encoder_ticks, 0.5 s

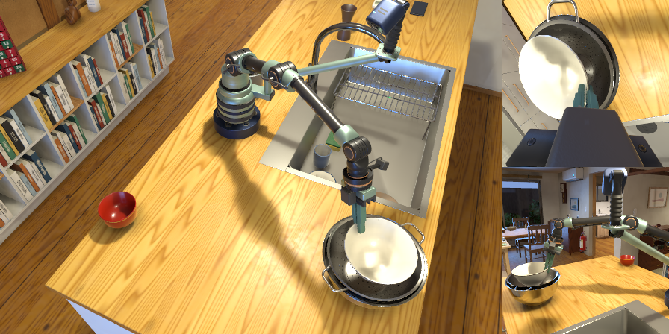R joints -55 62 34 66 91, 379 536 1091, 18 26 -95, -56 -77 -32, 3. Camera 999 521 1968, -59 -28 -76, -42 91 -1
1425,2755,2432,2794,3080,3

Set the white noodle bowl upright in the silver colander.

1426,2740,2491,2737,3079,0
